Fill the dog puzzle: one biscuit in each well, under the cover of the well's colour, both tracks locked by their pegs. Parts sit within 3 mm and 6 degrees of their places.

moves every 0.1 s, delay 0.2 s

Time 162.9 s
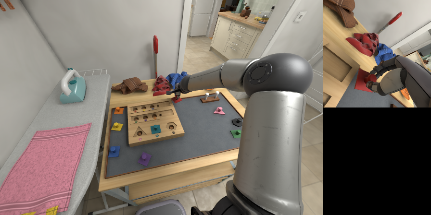C547 R516615379497599511500489599014t513525604i520551606m505551605r492534549e540529295 E488547

R453503489504516503500
R467506492502511502500r500501499
R481508495
R491507497
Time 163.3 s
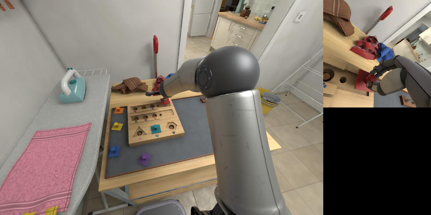C547 R499616375497599515522486596014t513525604i520551606m505551605r492535547e521528293 E488547

hold
R499501499
hold
hold
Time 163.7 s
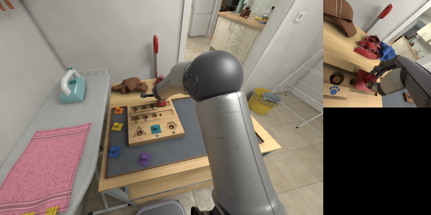C547 R498618375497599515523486596014t513525604i520551606m505551605r492536546e518529293 E488547

hold
R499500498501501500500
R499502497
R498504497501501499500
R499505498
R500504498
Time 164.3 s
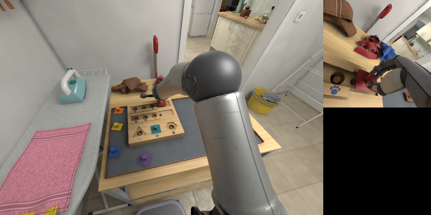C547 R498618375497599516524485596014t513525604i520551606m505551605r492536546e517529293 E488547

R501502497
R500501496499500500500
R500501498498500500500
R499502501494500499500
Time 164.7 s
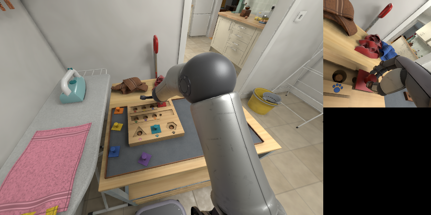C547 R498620374498599516524485596014t513525604i520551606m505551605r492536546e516530293 E488547

R499503503491500498500
R498503504489500497500
R498502504489500497500
R499502503492500498500
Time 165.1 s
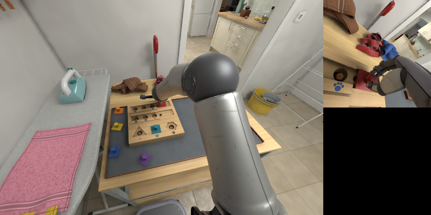C547 R498621375499600508524492597014t513525604i520551606m505551605r492536546e521532296 E488547

R499501501
hold
hold
hold
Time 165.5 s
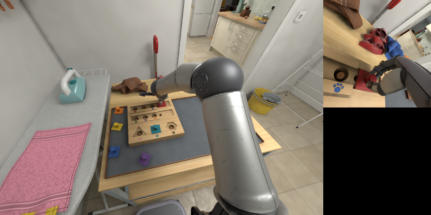C547 R497621375501600501524499597014t513525604i520551606m505551605r492536546e524534299 E488547

R493500498
R485500496
R472500493
R463500491
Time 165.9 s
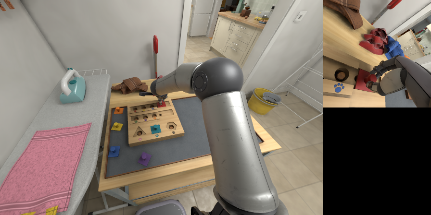C547 R496621375501600501524499597014t513525604i520551606m505551605r492536546e523535299 E488547

R456500489
R453500489e477508499
R453500489
R453500489
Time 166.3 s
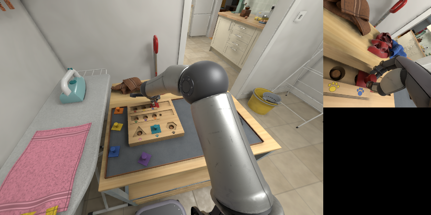C547 R483621372501600501524499597014t513525604i520551606m505551605r492536546e515536298 E488547

R454500489t502511497
R455500489
R461500490
R469500492
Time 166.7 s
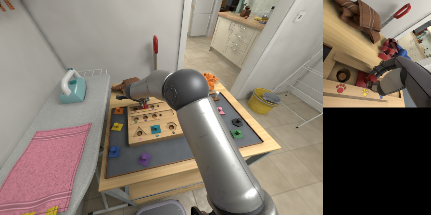C547 R466622368501600501524499597014t513525604i520551606m505551605r492536546e507541297 E488547

R478500494
R485500496
R491500498
hold
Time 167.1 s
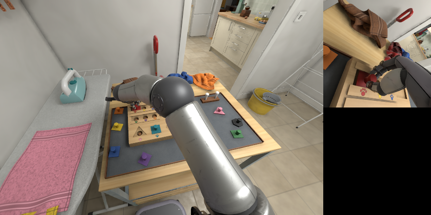C547 R459622367501600501524499597014t513525604i520551606m505551605r492536546e502544296 E488547

hold
hold
Re504502503
Re511504508
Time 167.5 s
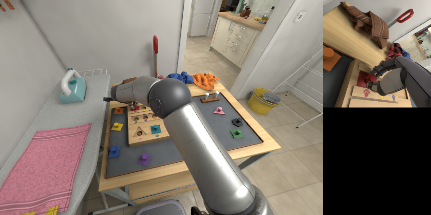C547 R458622367501600501524499597014t513525604i520551606m505551605r492536546e502544296 E488547

Re519509515
Re523513519
R499500499e525517520
Re525521520
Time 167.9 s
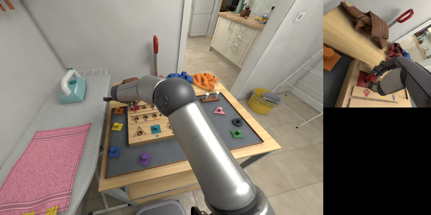C547 R458622367501600501524499597013t513525604i520551606m505551606r492536546e506546300 E488547

Re524523518
Re522526517
Rt502509497i499495498e520528515
Rt501504499i499498499m500498499
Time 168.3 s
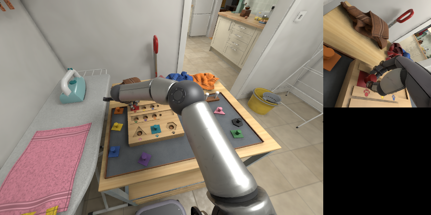C547 R458621366501600501524499597013t513525604i520551606m505551606r492536546e514553306 E488547

Rt500499500i500501500m500501500
Rt500498500i500502500m500502500
Rt500497500i500503500m500503500
Rt500496500i500504500m500504500
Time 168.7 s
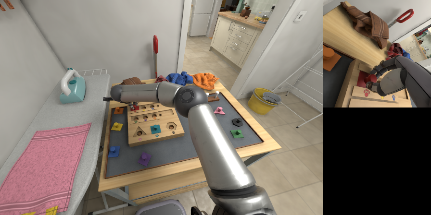C547 R458621367501600501524499597017t512523604i520552605m505552606r492536546e517558309 E488547

Rt500491500i500511500m500512499r500499503
Rt500494500m500510500r500498505
Rr500498507
Ri500502500m500502500
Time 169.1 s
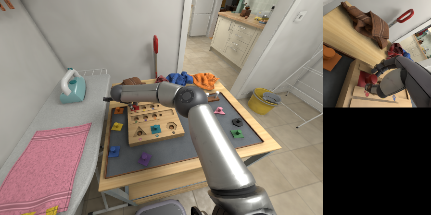C547 R458622366501600501524499597033t512516604i520562605m505562605r492535549e517558309 E488547

Rr500500504
hold
hold
hold
R500498499
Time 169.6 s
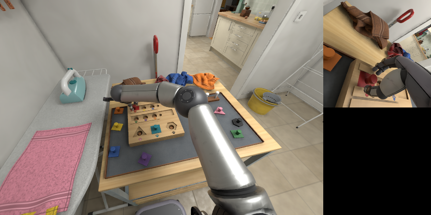C547 R458621366501600501524499597036t512515604i520564605m505564605r492534555e517558309 E488547

R500490499e503500501
R499482498e503494499
R488481484500504500500e494493496
R473487465500510501500
R459496447500516501500m500499500
